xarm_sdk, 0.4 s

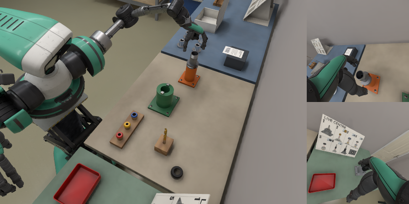R 414 -294 1234, 0 0 -100, 93 -36 0, 96, tips 15 -12 123, 21 106 124, 4 106 125, -13 107 122, -28 104 102. L 480 536 1118, 9 -8 -99, -62 -78 1, 79, tips 15 0 125, 24 -94 126, 6 -94 126, -10 -40 66, -21 -39 60. Base. Camera 796 -253 1708, -36 52 -78, 81 59 1
right.set_servo_cartesian([413.9, -293.8, 1234.0, 180.0, 0.1, 68.9])
right.set_gripper_position(850)
right.move_thumb(15.0, -12.0, 123.1)
right.move_index(21.1, 105.6, 124.2)
right.move_middle(4.0, 106.3, 125.3)
right.move_ring(-12.5, 106.7, 121.6)
right.move_little(-28.1, 104.4, 102.2)
left.set_servo_cartesian([480.0, 535.9, 1117.8, 179.5, -6.8, -38.3])
left.set_gripper_position(700)
left.move_thumb(15.0, 0.4, 124.7)
left.move_index(23.7, -93.6, 125.7)
left.move_middle(6.3, -93.7, 125.6)
left.move_ring(-9.8, -39.8, 65.8)
left.move_little(-21.3, -39.0, 59.8)
base.move(0.0, 0.0, 0.0)

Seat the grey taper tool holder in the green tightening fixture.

right.set_servo_cartesian([413.8, -293.7, 1234.1, 180.0, 0.1, 68.9])
left.set_servo_cartesian([481.5, 549.5, 1109.4, 179.9, -7.0, -29.9])
left.set_gripper_position(705)
left.move_thumb(15.0, 0.7, 124.7)
left.move_index(23.6, -94.0, 125.7)
left.move_middle(6.3, -94.1, 125.6)
left.move_ring(-9.9, -39.7, 65.9)
left.move_little(-20.9, -39.1, 60.0)
base.move(0.0, -0.1, 0.0)
